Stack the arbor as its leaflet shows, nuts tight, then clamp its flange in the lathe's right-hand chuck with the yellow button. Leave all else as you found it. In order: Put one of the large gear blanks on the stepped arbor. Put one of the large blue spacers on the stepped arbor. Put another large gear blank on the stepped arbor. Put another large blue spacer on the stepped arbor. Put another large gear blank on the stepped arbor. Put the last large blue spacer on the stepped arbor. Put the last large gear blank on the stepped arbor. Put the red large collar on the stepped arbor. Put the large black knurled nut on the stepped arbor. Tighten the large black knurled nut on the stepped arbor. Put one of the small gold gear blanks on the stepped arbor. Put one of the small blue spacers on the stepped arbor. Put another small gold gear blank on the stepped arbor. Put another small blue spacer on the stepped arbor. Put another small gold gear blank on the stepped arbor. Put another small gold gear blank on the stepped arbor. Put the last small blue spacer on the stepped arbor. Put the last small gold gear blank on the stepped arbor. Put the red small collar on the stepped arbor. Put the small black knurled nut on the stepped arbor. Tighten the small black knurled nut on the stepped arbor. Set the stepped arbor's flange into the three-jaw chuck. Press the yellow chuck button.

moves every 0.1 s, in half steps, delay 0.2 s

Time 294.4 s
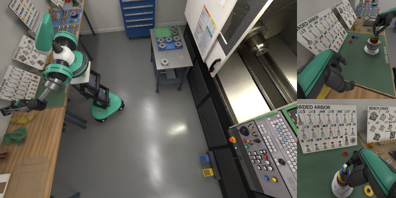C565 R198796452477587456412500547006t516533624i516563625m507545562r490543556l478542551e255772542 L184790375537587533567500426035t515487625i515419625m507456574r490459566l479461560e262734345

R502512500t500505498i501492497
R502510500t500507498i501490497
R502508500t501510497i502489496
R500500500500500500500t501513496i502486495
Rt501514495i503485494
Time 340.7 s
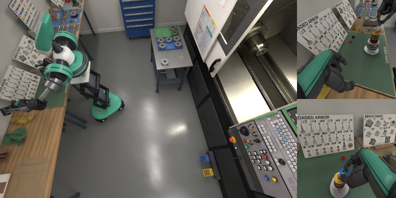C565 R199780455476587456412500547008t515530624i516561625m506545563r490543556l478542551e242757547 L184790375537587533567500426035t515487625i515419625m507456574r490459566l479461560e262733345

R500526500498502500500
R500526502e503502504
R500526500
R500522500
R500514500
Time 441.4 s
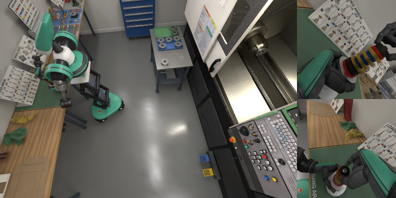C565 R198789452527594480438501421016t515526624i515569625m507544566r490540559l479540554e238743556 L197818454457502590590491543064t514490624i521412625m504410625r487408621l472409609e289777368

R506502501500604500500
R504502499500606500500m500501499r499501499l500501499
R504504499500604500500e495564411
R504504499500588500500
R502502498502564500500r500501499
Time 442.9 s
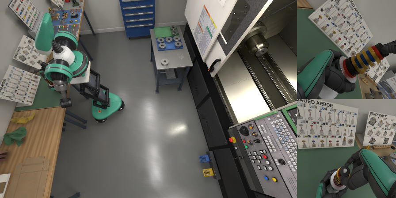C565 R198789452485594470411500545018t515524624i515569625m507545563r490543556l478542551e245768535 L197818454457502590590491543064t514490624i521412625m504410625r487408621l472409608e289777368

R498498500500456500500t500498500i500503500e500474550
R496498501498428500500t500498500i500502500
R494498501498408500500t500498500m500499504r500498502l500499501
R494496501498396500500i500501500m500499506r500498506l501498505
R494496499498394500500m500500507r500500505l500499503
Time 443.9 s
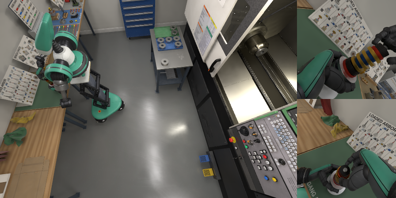C565 R198790452524595478426502432024t515520624i515574625m507544572r490540562l478539557e242750555 L197818454457502590590491543064t514490624i521412625m504410625r487408621l472409608e289777368

R497498492498396500500r500500502l501500501
R499496492498394498500r500500502
R501498492500394498500
R503498490500394500500
R505498493500396500500
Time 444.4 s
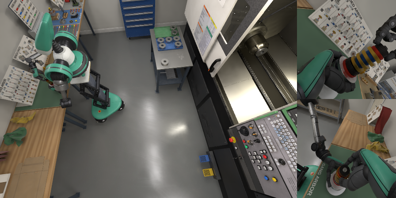C565 R197789452534594504508501400024t515519624i515574625m506544574r490541565l479539559e229748537 L197818454457502590590491543064t514490624i521412625m504410625r487408621l472409608e289777368

R505498495500412500500e472462400 Lm499503500r501504500
R502498496502432500500e481458427
R500498498502460502500
hold
hold
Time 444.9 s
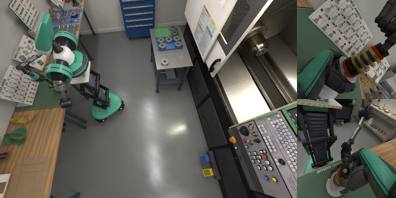C565 R197788451522594527578500437024t515519624i515574625m506544574r490540566l479539559e220740511 L197818454457502590590491543064t514490624i521412625m504410626r488408621l472409608e289777368

hold
R500498502500500500500t500501500
R500496502t500507500i500494500e497490506 Lt504473496i499513500m499506499r500505500
Rt500511500i500489500e496488503 Lt505465493i499517500m499508499r500507500l502499500
Rt501507499i501493499l500500499 Lt505464493i499518500
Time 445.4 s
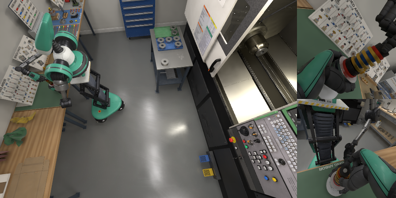C565 R197788451520594529582500443024t515520624i515574625m506544574r490540566l479539559e220739509 L197818454457502590590491543064t514490624i521412625m504410626r488408621l472409608e289777368

Rt501516495i502482495m500500497r500500497l500500497 Lt505465493m500508499
Rt503528490i504471489 Ll503501500
Rt503531488i504469487r500500497
Rt503532488i505467487m500500497r500500497l501501498
Rm500500497l501501498
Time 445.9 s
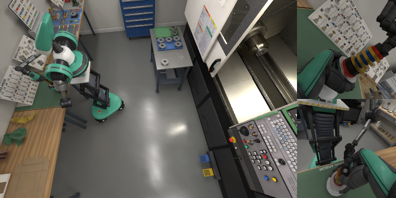C565 R197788451520594529582500443015t515527623i515569625m506544571r490540563l479539557e220737510 L197818454457502590590491543062t514489624i520412626m504411625r488409621l472409608e289777368

Ri496473488r500500497l501501498
Ri499473488m501500497r500500497l500500498
R499508496498504500500
R499508496498514502500t503524489i502474488m500500497r500501497l500500498
R496508498498524502500t502523490i504476490m500500497l500501498
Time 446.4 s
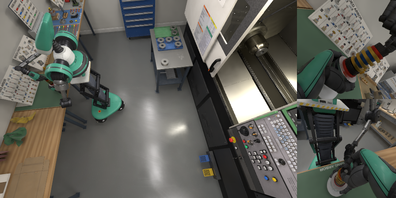C565 R198787452520594529582500443006t516533623i517564624m506544567r490540559l479540554e219737510 L197818454457502590590491543062t514488624i520412626m504411625r488409621l472409608e289777368

R494508501500534502500t501521492i504480492
R496508501500540500500t500518493i501482493m500501498r500501499l500501499 Lr498507501
R500508502500542500500t500518493i497481492l500501499
R498508502500544500500t500519493i498480492m500501499r499501499
R494508499500544500500t501519493r499501499 L498500498
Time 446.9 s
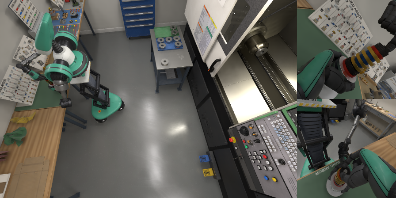C565 R198787452526594522565500424006t517533623i520563624m506544563r490542557l478541552e220739517 L197818454457502590590491543062t514488624i520412626m504411625r488408621l472409608e289777368

R494510499500542500500e514508550 Lt506466493r499506500
R494510501500542500500t501518493i500482493
R494510503500538500500t500517494i501484494r500501500
R494510503500530502500t500516494i501485494
R494510503500520502500t500515495i501485495
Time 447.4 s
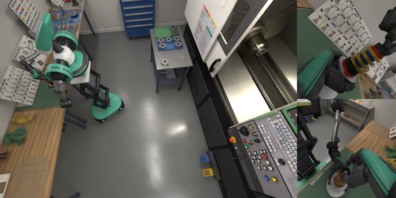C565 R198787451533594511534499406007t517532623i517563624m507545563r490543556l478542551e223742530 L197818454457502590590491543062t514488624i520412626m504411625r488408622l472409608e289777368

Ri501486495
Rt500516494i501484494
hold
hold
R492512503502506502500
R489512505504514502500
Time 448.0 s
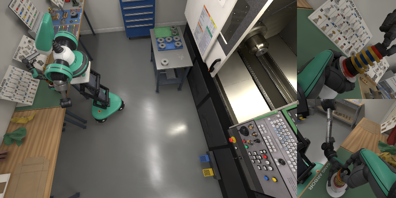C565 R198787451533594507524499403007t517532623i518563624m507545563r490543556l478542551e225743535 L197818454457502590590492543062t514488624i520412626m504411625r488408622l472409608e289777368

R489514507504524500500
R489514509504532500500
R491514509502538502500t500518493i501483493
R493514509502540502500
R493514509502540500500i501482493e519496541
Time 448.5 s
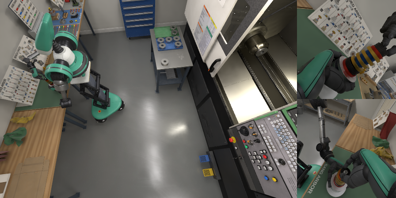C565 R198787451534594502507500400007t517532623i518563624m507545563r490543556l478542551e227743538 L197818454457501590590491543062t515488624i520411626m504411625r488408622l472409608e289777368

R493514509502540500500t500519493i501480493 Lt505467493i501519499
R493514507504536502500t501521492i502478491
R493514507504530500500
R493514507502520500500
Rt501520492
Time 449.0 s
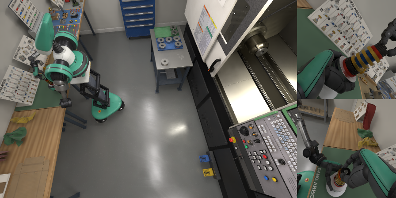C565 R198787451533594491476500403007t517533623i519564624m507545563r490543556l478542551e232742548 L197818454457502590590491542062t515488624i521412625m504411625r488408622l472409608e289777368

Rt501521491i499477490
hold
hold
R489524511504500500500t502521492i504478491
R488532513t500511497i502488496m500499503r500498502l500499501
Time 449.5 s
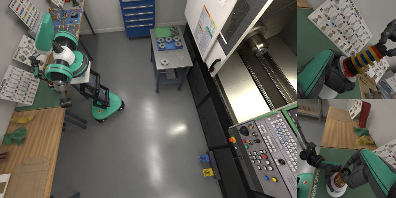C565 R198787451532594489470499405007t516532623i515563624m507545563r490543556l478542551e233742550 L197818454458502591590491542062t515488624i521412625m504411625r488408622l472409608e289777368

R488532513506498501500t498495501i500505501m500499504r500496505l501498505
Rt496485502i498514502m500499510r500499506
R488530513506498501500t495483502i497516502m500499509r500499505
R488528513504496500500t494480501i497518502m500500506r500500503
R491526509504480500500t493483500i496519502m500500503r500500502l500500502
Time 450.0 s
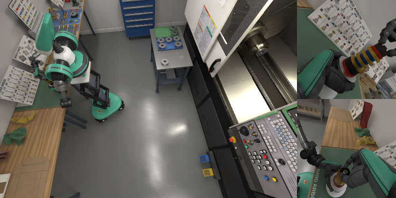C565 R198787451533594490473499404007t520531623i518563623m507544567r490540560l479540555e232743549 L197818454458501591590491542062t514488624i521412625m504411625r488408621l472409608e289777368

R496518503504464499500t499497500i496516501r500500502
R499494494502454500500t500503500i499501500r500500502
R500490496502456500500t502505500i501495500r500500502l500500502
R500494498502472500500i501493500r500500502
hold
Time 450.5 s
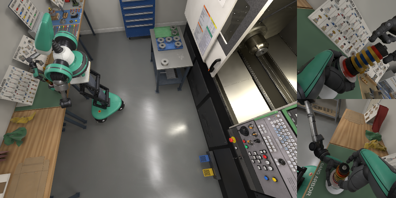C565 R196790453534594499495501400036t514513624i514585626m507543574r490540564l478540558e229744543 L197818454457502590590491543062t514488624i521412625m504411625r488408621l473409608e289777367

Ri500498500l501499501
hold
R502500498t500501500i500497500
R507496495498500500500t500507500i500491500
R511492491496500500500t500511500i500487500
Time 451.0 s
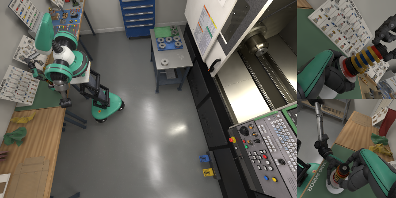C565 R196789453534594504507501400029t515516624i515578626m507543574r490540566l479539560e227743539 L197818454457502590590491543062t514488624i521412625m504411625r488408621l473409608e289777368

Rt500511500i501488500
Rt500501500i501497499
Rt501506498i502489497m500500499r500500499l500500499
Rt502519494i504477492m500500497r500500497l500500497
Rt503531488i505466486
Rt503530489m500500497r500500497
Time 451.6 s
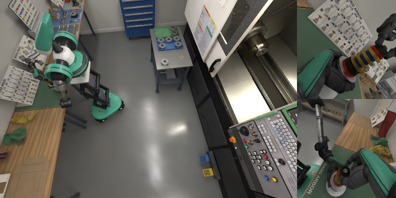C565 R198788451534594502507500400018t515524624i515570626m507543574r490540566l479539560e228744540 L197818454457502590590491543062t514488624i521412625m504411625r488408621l473409608e289777368

Rt503531488i505465485m500500497r500500497l501501497
Ri504465485m500500497
Rm500500497r500500497
R500498500500506500500t504531488m500500497r500500497l500500498
R500496500500514500500
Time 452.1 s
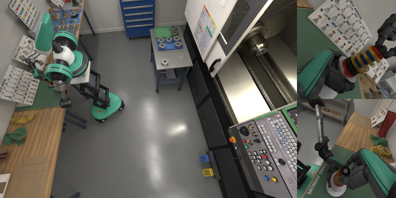C565 R198788451534594502507500400015t515526624i515568625m507543569r490540561l479540555e228744540 L197818454457502590590491543062t514488624i521412625m504411625r488408621l473409608e289777368

R500496502500524500500m500500497r500501497l500500498
R500496502500530500500e512492530
R500496502500528500500i505466485m500500497l500501498
R500496502500520500500t507530489i504467486m500501498r500501499
R500498500498512500500
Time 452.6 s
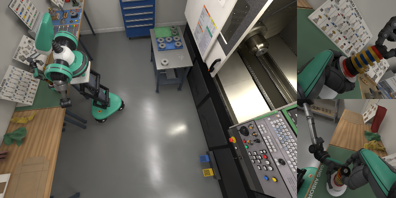C565 R198788451534594497490500401014t512527623i517568626m507544565r490541558l479540552e230743544 L197818454457502590590491543062t514488624i521412625m504411625r488408621l473409608e289777368

Rt510528490i505468487m500501499r499501499l500501499
R498498500i505469488r499501499
R498498500500500500500
Rt509528490i503468487r500501499
Ri506469488
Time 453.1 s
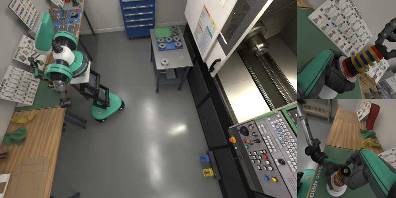C565 R198788451534594494483500401015t513526623i515568625m507545563r490542556l478542551e231743546 L197818454458502591590491542062t514488624i521412625m504411625r488408621l473409608e289777368

R498498502500506500500 Lt506467493i500518500m500508499r498506500l501500500
R498496504500512500500t507527490i504470488
R497498506500520500500
R498498504500528500500
R501496504500534500500t507528490i503468487
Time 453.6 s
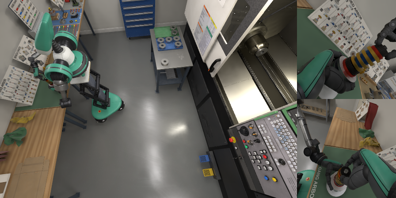C565 R198788451534594493480500402015t515526624i515568625m507545563r490543556l478542550e231743547 L197818454458502591590491542062t515488624i521412625m504411625r487408621l472409608e289777368

R501496504500534500500t507530489i502466485
R500498502500530500500t509531488i503465485
R500498502500524500500t509531488i506467486
R500498504500516502500t510529489i506469487
hold
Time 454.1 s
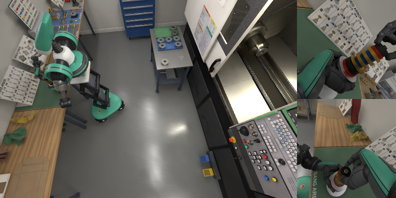C565 R198788451531594485456500410015t514526624i515568625m507545563r490543556l478542550e235742553 L197818454458502591590491542062t515488624i521412625m504411625r487408621l472409608e289777368

R500498504500504500500
R498498504i506470488
R498498504t500524491
R497502506502502500500t492513496i505475490
R499502508502508500500t493501501i503483493 Lt506466493i499517500l499504501
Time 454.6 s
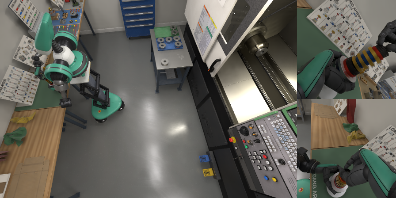C565 R198788451529594482449499414000t525548616i516556622m507545563r490543556l478542550e236742554 L197818455458502591590492542062t514488624i522413626m504411625r487408621l473409608e289777368

R501502508502518500500t493498502i502485495
R501504510502528500500t493495503i502488496e510492517
R503504510502534498500t492491504i501493498e510492517
R503504510502536498500t492488505i500496499
R503506510502538498500t492486506i500498500
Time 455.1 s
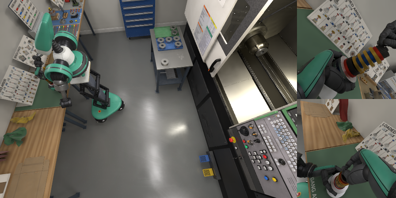C565 R198788451526594478437499422000t524549617i516556624m507545563r490543556l478542550e237741556 L197818455457502590590492543062t515488624i522412626m505411625r486408621l472413609e289777368

R501506510502538500500t492484506i500499500m500500501r500500501l501500501
R501508510504538500500i500500501m500500503r500499503l501499503
R503510510504538499500t493484505i500501500m500499504r500499504
R503510510502536498500m500499505r500499504l500499504
R501510510502530498500t493489503m500499504r500499503l500499503
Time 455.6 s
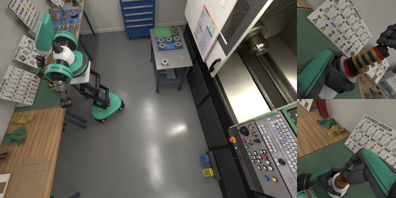C565 R198787451518594471415499447000t523544620i516559625m507544564r490542558l479541552e239742558 L197818455457502590590492543062t515488624i522412626m505411625r486408621l472413609e289777368

R499510510504522500500i500498499m499500504r500499503l500499503
R499510510504512500500t493492502r500499503
Rm500500503l501499502 Li499517499r501506500
R501512510i499498500m500500502
Rr500500501
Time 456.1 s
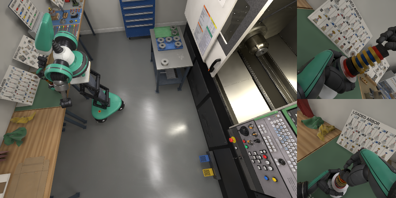C565 R198787450512594467407499464001t522536623i516562625m506543570r490541562l478540556e240745557 L197818454457502590590492543062t515488624i521412626m505411625r486408621l472413609e289777368

Rt495495501l500500501
R500518516504500497500t499500500i500498499l500501500
R501526520504498497500t501501499i500499499m500500499r500500499l500500499
R501526520506496497500t501500500i500500499l500500499
R502524516506496497500t499498500i500500499
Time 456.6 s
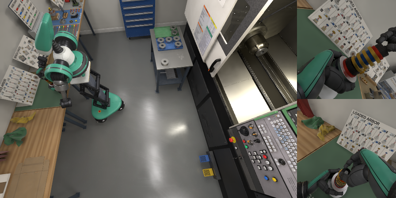C565 R198787451512594467407499464005t522534623i516564626m506544572r490540564l479539558e241745557 L197818454457502590590492543062t515488624i521413626m505411625r487408621l472413609e289777368

R501518510504496499500t494496501i500496499
R501516510502494498500t492491502i500499499m500500501r500500501 Ll501499500
R501516508504480499500t489480503i499505499m500500502r500500502l500500502
R499514508504462499500t487473504i499508499e491476505
R499514508504438500500t484468503i499508499m500500502r500500502e482464502
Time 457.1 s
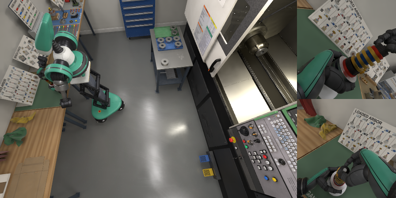C565 R198789452515594468409500459006t530536621i516571626m506543571r490540563l478539557e241745559 L197818454457502590590492543062t515488624i521413625m505411625r487408621l472412609e289777368

R494506501500422500500t485483500i499504499
R492500497500414500500t495500500i499500500l501500501
R495496493500410500500t500508500i500499500
R497496492498414500500
R499496492498430498500i501499500
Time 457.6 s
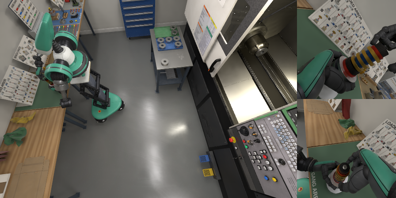C565 R198791453530594485449502414036t512510624i514579625m506543574r490540566l479539559e236739556 L197819454457502590590492543062t515488624i521413625m505411625r487408621l472412609e289777368

R500498496498452500500t501502500
hold
R500500500500494500500
hold
hold
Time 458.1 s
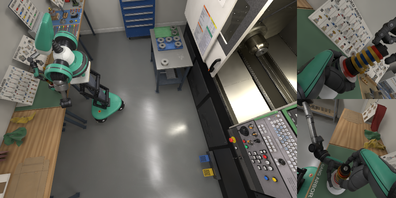C565 R198790453535594498491501400030t515516624i515578625m506543574r490540566l479539560e229741545 L197819454457502590590492543062t515488624i521413625m505411625r487408621l472412609e289777368

R501496494t501504500i500496500
R501492490498500502500t501510500i500490500
R501492490t500511500i499489500
Rt500511500i500489500
Rt500504499i501495499l500500499
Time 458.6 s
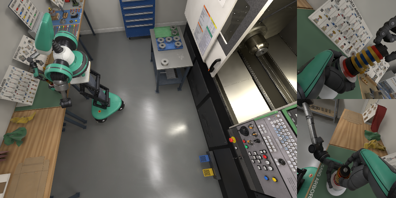C565 R198789451534594497492500400021t515522624i515572625m506543574r490540566l479539560e229741545 L197819454457502590590492543062t515488624i521413625m505411625r487408621l472412609e289777368

Rt502517495i503483495m500500497r500500497l500500498
Rt503529489i505471489l500500497
Rt503531488i504470488m500500497r500500497
Rt503534487i504467486m500500497r500500497l501501497
Rt503533487i505467486m500500497r500500497
Rm500500497l501501498
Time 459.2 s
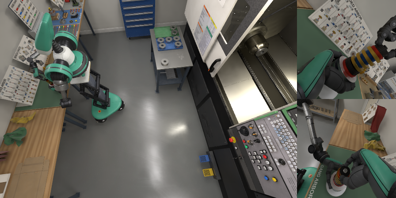C565 R198789451534594497492500400015t516526624i516568625m506543571r490540563l479539557e229741545 L197819454457502590590492543061t515488624i521413625m505411625r487408621l472412609e289777368

R500498500500506500500m500500497r500500497l500500498
R500498502500514500500 Lt504466493m499508499r501506500l502501500
R500498502500524500500t505533487m500500497r500501497l500500498
R500498502500530500500
R500498502500528500500
